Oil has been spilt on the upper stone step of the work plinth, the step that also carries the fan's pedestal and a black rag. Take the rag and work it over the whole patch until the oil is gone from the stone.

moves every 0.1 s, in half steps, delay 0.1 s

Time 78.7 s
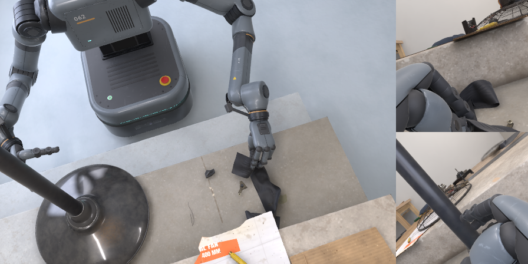C564 R358772355598518492493492401096t517487622i529606624m506607625r482607621e299804464 L508808364481581444464547580000t517461624i524449625m506453624r486457556e503786502

L485534563503502499500t504471487i499518492m500512493
L485524563509506499500t503474489i499516493m500510494
L487510563516510498500t502481493i499512495m500507496
L485502563519512496500i499513495
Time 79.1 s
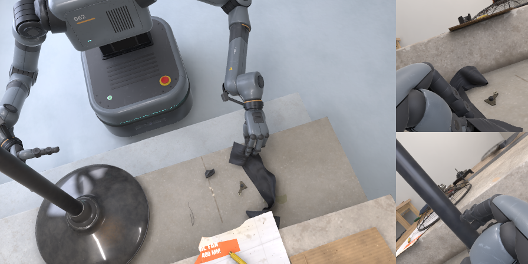C564 R358772355598518492493492401096t517487622i529606624m506607625r482607621e299804464 L505815378480582446465546582000t517461624i524449625m506453624r486457556e501786515

L485496563519512496500t502483493i499512495m500506496
L486484559516512498500t502480492i499514494m500508495
L487472555516510498500t503476490i499515494m500509495
L491458541511506498500t503473488i499516493m500510494e523404519
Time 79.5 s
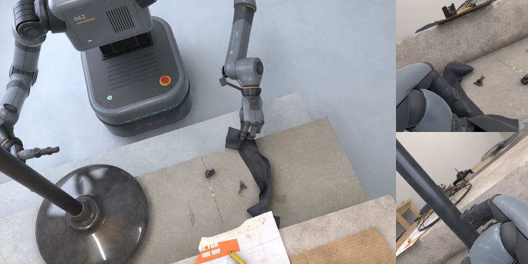C564 R358772355598518492493492401096t517487622i529606624m506607625r482607621e299804464 L501815394478589460474535590000t517462624i524450625m506453624r486457556e508769524

L494444526t504470487i499517493m500512493e514416518
L497434514t504472487m500511493e508428512
L499432508t502479492i499513495m500508496e505432510
L500432504t502484494i499511496m500505497e504436506
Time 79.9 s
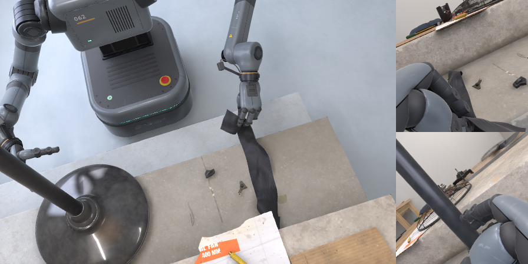C564 R358772355598518492493492401096t517487622i529606624m506607625r482607621e299804464 L500803401478591464477531592000t517461624i524449625m506453624r486457556e511751529

L501434503e499446508
L501434503500502500500t502481493i499512495m500507496e495460507
L501432503496502499500t502484494i499511496m500506497e493478512
L503432499494500498500e495492513
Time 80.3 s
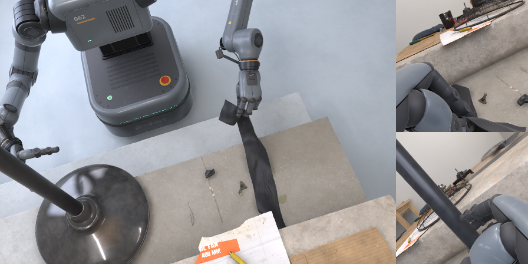C564 R358772355598518492493492401096t517487622i529606624m506607625r482607621e299804464 L500790402478591464477531592000t517461624i524449625m506453624r486457556e511740530

L503434497493500497500e495500509
L505432498493500497500e496502509
L505434498492500499500e496500509
L504430495490500498500
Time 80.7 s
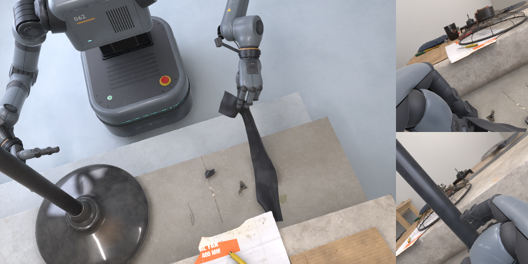C564 R358772355598518492493492401096t517487622i529606624m506607625r482607621e299804464 L501774401480589460478536591000t517462624i524450625m506453624r486457556e510739533

L503434497493500497500
L503434497493500497500
L504434495493500497500
L506434496493500497500
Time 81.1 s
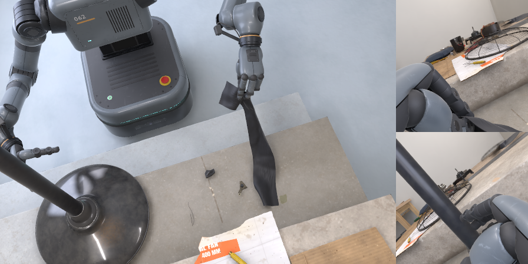C564 R358772355598518492493492401096t517487622i529606624m506607625r482607621e299805464 L502760401481587455479541589000t517462624i524450625m506453624r486457556e509739534

L505434498493500497500
L503442497493500497500
L503454497494500498500
L501474498496500499500
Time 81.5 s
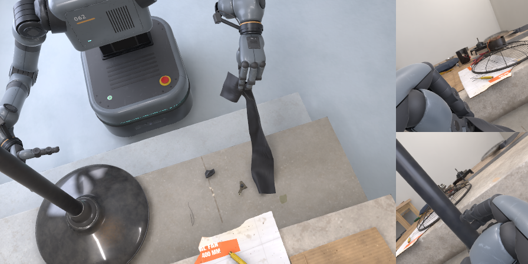C564 R358772355598518492493492401096t517487622i529606624m506607625r482607621e299805464 L503745400483584449480547586000t517462624i524450625m506453624r486457556e510739532

hold
L500500500
hold
hold
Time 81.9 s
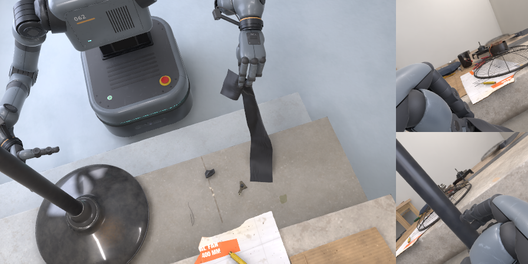C564 R358772355598518492493492401096t517487622i529606624m506607625r482607621e299805464 L503741399483584448480549585000t517462624i524450625m506453624r486457556e510739532

hold
hold
hold
hold
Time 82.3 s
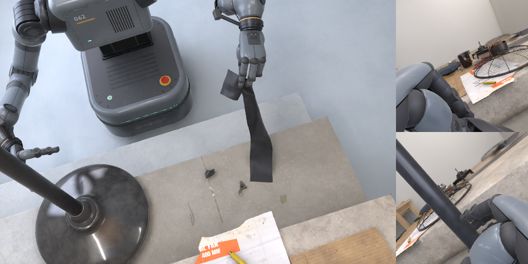C564 R358772355598518492493492401096t517487622i529606624m506607625r482607621e299805464 L503741399483584448480549585000t517462624i524450625m506453624r486457556e510739532

hold
hold
hold
hold
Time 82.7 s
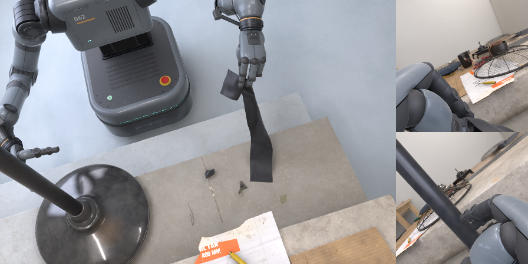C564 R358772355598518492493492401096t517487622i529606624m506607625r482607621e299805464 L503741399483584448480549585000t517462624i524450625m506453624r486457556e510739532

hold
hold
hold
hold
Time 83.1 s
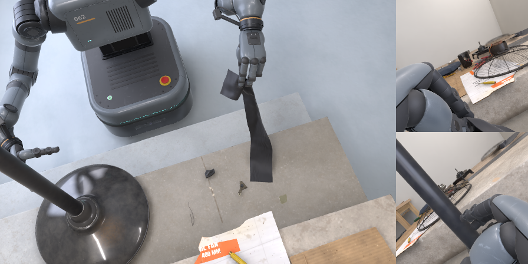C564 R358772355598518492493492401096t517487622i529606624m506607625r482607621e299805464 L503741399483584448480549585000t517462624i524450625m506453624r486457556e510739532

hold
hold
hold
hold
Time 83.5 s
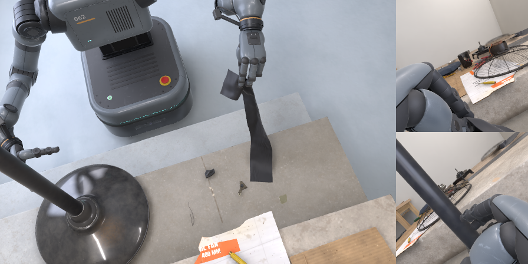C564 R358772355598518492493492401096t517487622i529606624m506607625r482607621e299805464 L503741399483584448480549585000t517462624i524450625m506453624r486457556e510739532

hold
hold
hold
Le503514499
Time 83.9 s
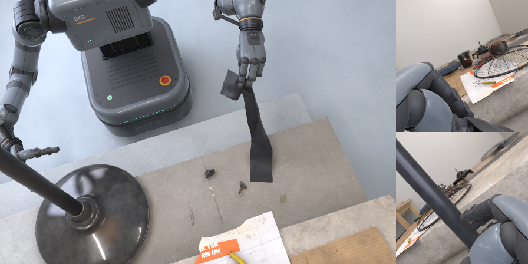C564 R358772355598518492493492401096t517487622i529606624m506607625r482607621e299805464 L503741399483584448480549585000t517462624i524450625m506453624r486457556e510739532

Re499500502 Le504536489
L502498501e506550485
Le505558481
L500500500500498500500e504564474
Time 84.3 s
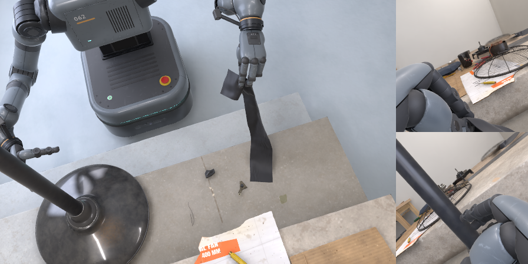C564 R358772355598518492493492401096t517487622i529606624m506607625r482607621e299804464 L503741399483584448480549585000t517462624i524450625m506453624r486457556e511745530

L500500500e501568468
Le498566465
Le495568457
L500498500e491570451
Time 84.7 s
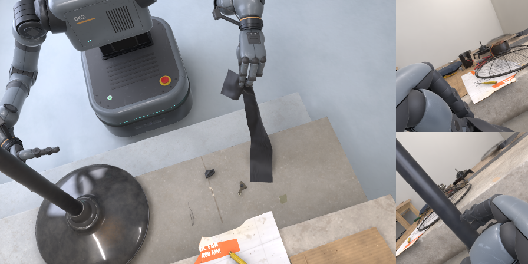C564 R358772355598518492493492401096t517487622i529606624m506607625r482607621e299804464 L503741399483584448479549585000t517462624i524450625m506453624r486457556e511760523

Le487568446
Le489546462
hold
hold
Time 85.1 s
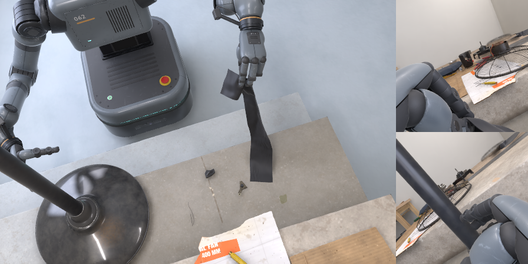C564 R358772355598518492493492401096t517487622i529606624m506607625r482607621e299804464 L503741399483584448479549585000t517462624i524450625m506453624r486457556e509773513

hold
hold
hold
L508492486500498500500
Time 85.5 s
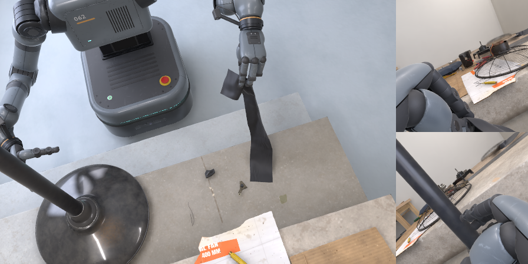C564 R358772355598518492493492401096t517487622i529606623m506607625r482607621e299804464 L503741399483584448479549585000t517462624i524450625m506453624r486457556e509773513

L517486468499496502500
L527478446497494503500
L535470432497490503500
L538466423497488503500t502482494i499511496
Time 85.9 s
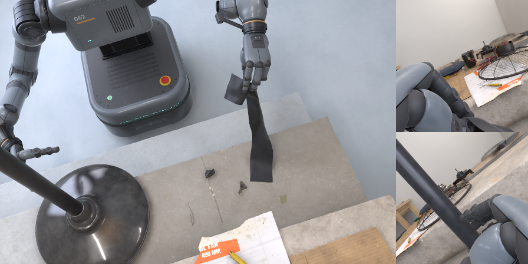C564 R358772355598518492493492401096t517487622i529606624m506607625r482607621e299804464 L507739393483583447476549584000t517462624i524450625m506453624r486457556e511769508

L540466417496488505500t502479492i499512495m500507496
L541470415494488504500t503476490i499514494m500509495
L537474415494488504500t503473488i499516493m500510493
L533478414494490504500t504470486i499518492m500512492
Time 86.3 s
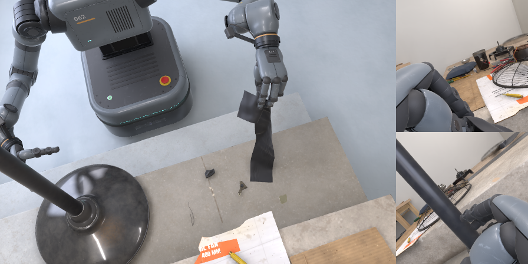C564 R358772355598518492493492401096t517487622i529606624m506607625r482607621e299804464 L515732375485582444468550581000t517461624i524449625m506453624r486457556e515759494

L530484411495492502500t504468484i498519491m500513491
L528490410497492503500m500513492
L525492411497492503500
L523492412495492502500
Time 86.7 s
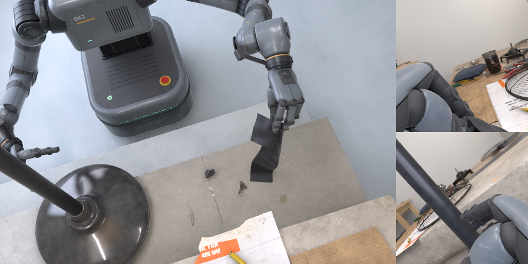C564 R358772355598518492493492401096t517487622i529606624m506607625r482607621e299804464 L522728356487580442462550578000t517461624i524449625m506453624r486457556e513754477

L523494412495492502500t504468485
L523494412495492502500
L521488416495494502500
L519478428497496503500
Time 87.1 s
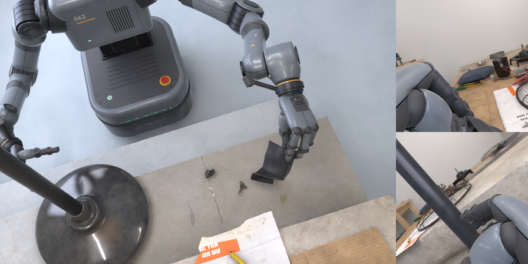C564 R358772355598518492493492401096t517487622i529606624m506607625r482607621e299804464 L527727337488578439456551574000t517461624i524449625m506453624r486457556e506749459

L517468440
L511466455498498499500
L506472468
L505484482
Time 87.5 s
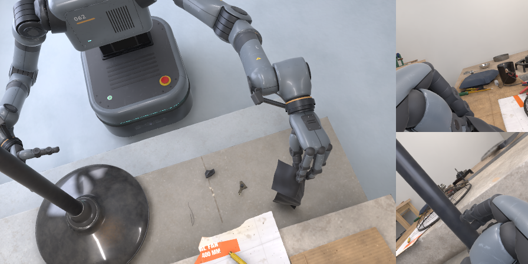C564 R358772355598518492493492401096t517487622i529606624m506607625r482607621e299804464 L531721323487577438455551573000t517461624i524449625m506453624r486457556e496738445

Lt504471487i498518492m500512493
Lt502479491i499515494m500508495
Lt501485494i499511495m500505497
hold
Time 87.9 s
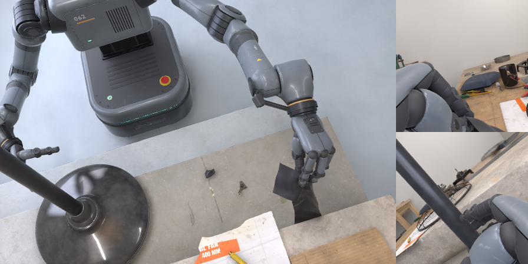C564 R358772355598518492493492401096t517487622i529606624m506607625r482607621e299804464 L531719321488577438455551573000t517461624i524449625m506453624r486457556e493734443

hold
hold
hold
hold
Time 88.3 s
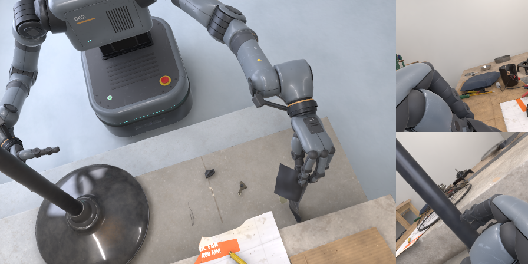C564 R358772355598518492493492401096t517487622i529606624m506607625r482607621e299804464 L531719321488577438455552573000t517462624i524450625m506453623r486457556e493734443

hold
hold
hold
hold
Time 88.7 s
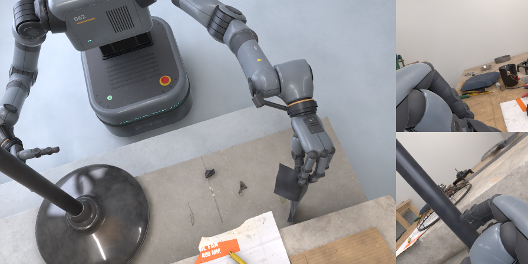C564 R358772355598518492493492401096t517487622i529606624m506607625r482607621e299804464 L531719321488577438455552573000t517462624i524450625m506453623r486457556e493734443

hold
hold
hold
hold
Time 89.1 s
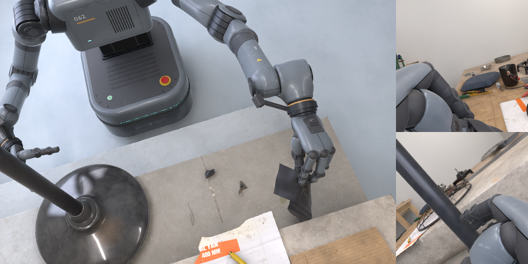C564 R358772355598518492493492401096t517487622i529606624m506607625r482607621e299804464 L531719321488577438455552573000t517462624i524450625m506453623r486457556e493734443

hold
hold
hold
hold
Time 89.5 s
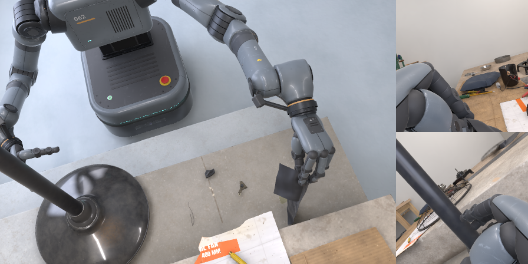C564 R358772355598518492493492401096t517487622i529606624m506607625r482607621e299804464 L531719321488577438455552573000t517462624i524450625m506453624r486457556e493734443

hold
hold
hold
hold
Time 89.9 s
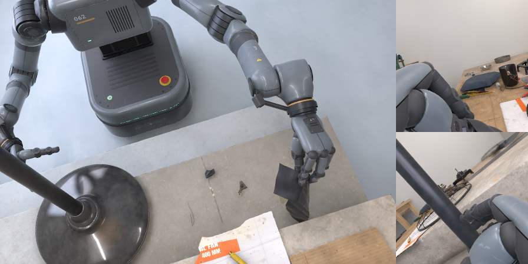C564 R358772355598518492493492401096t517487622i529606624m506607625r482607621e299804464 L531719321488577438455552573000t517462624i524451624m506453624r486457556e493734443

hold
hold
hold
hold
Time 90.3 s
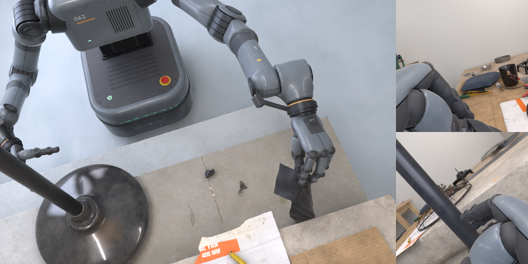C564 R358772355598518492493492401096t517487622i529606624m506607625r482607621e299804464 L531719321488577438455552573000t517462624i524451624m506453624r486457556e493734443

hold
hold
hold
hold
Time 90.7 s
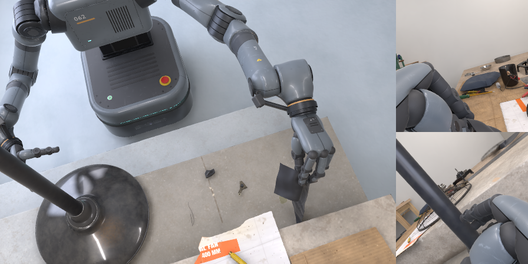C564 R358772355598518492493492401096t517487622i529606624m506607625r482607621e299804464 L531719321488577438455552573000t517462624i524450625m506453624r486457556e493734443

hold
hold
hold
hold
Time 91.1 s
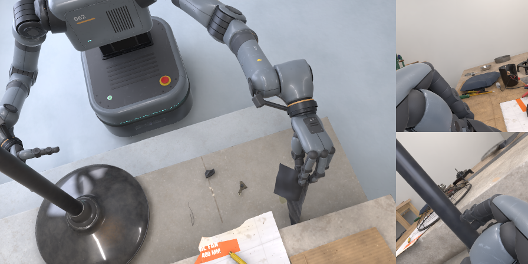C564 R358772355598518492493492401096t517487622i529606624m506607625r482607621e299804464 L531719321488577438455552573000t517462624i524450625m506453624r486457556e493734443

hold
hold
hold
hold
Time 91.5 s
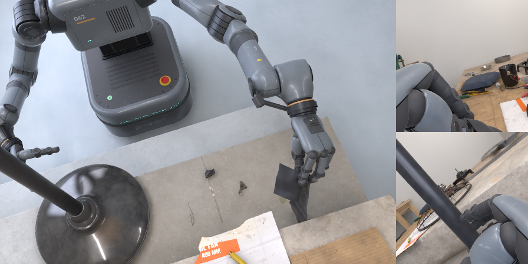C564 R358772355598518492493492401096t517487622i529606624m506607625r482607621e299804464 L531719321488577438455552573000t517462624i524450625m506453623r486457556e493734443

hold
hold
hold
hold
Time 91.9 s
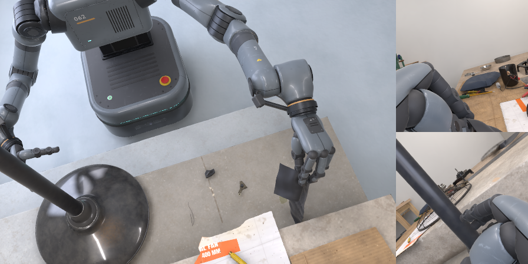C564 R358772355598518492493492401096t517487622i529606624m506607625r482607621e299804464 L531719321488577438455552573000t517462624i524450625m506453623r486457556e493734443

hold
hold
hold
hold
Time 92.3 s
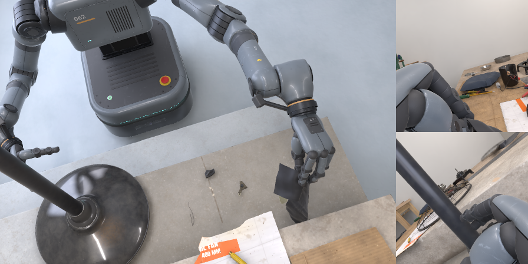C564 R358772355598518492493492401096t517487622i529606624m506607625r482607621e299804464 L531719321488577438455552573000t517462624i524450625m506453623r486457556e493734443

hold
hold
hold
hold
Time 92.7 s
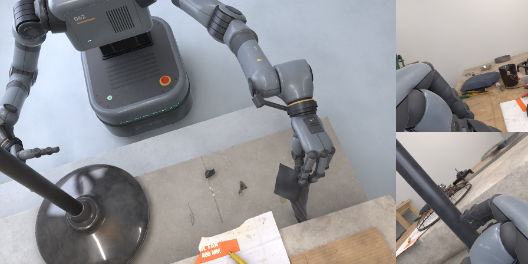C564 R358772355598518492493492401096t517487622i529606624m506607625r482607621e299804464 L531719321488577438455552573000t517462624i524450625m506453623r486457556e493734443

hold
hold
hold
hold
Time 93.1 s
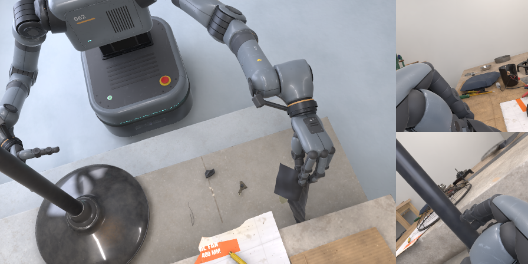C564 R358772355598518492493492401096t517487622i529606624m506607625r482607621e299804464 L531719321488577438455552573000t517462624i524450625m506453623r486457556e493734443

hold
hold
hold
hold
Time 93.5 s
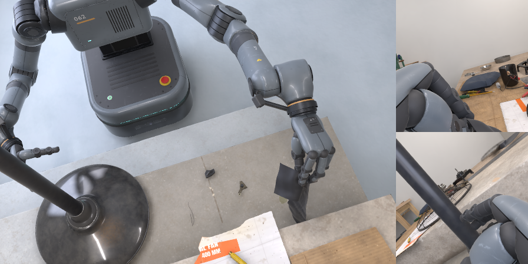C564 R358772355598518492493492401096t517487622i529606624m506607625r482607621e299804464 L531719321488577438455552573000t517462624i524450625m506453623r486457556e493734443

hold
hold
hold
hold
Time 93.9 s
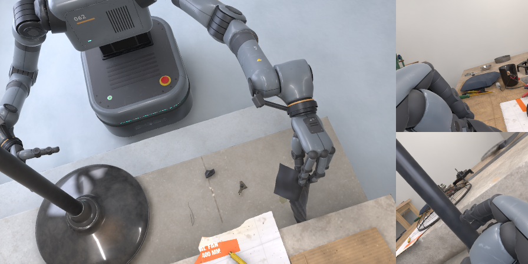C564 R358772355598518492493492401096t517487622i529606624m506607625r482607621e299804464 L531719321488577438455552573000t517462624i524450625m506453623r486457556e493734443

hold
hold
hold
hold
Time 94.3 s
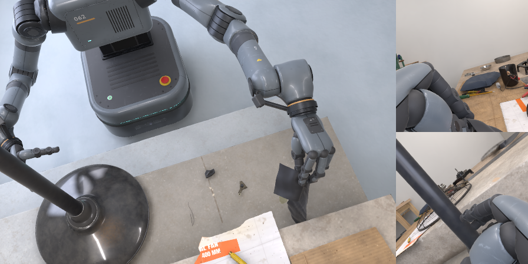C564 R358772355598518492493492401096t517487622i529606624m506607625r482607621e299804464 L531719321488577438455552573000t517462624i524450625m506453623r486457556e493734443

hold
hold
hold
hold
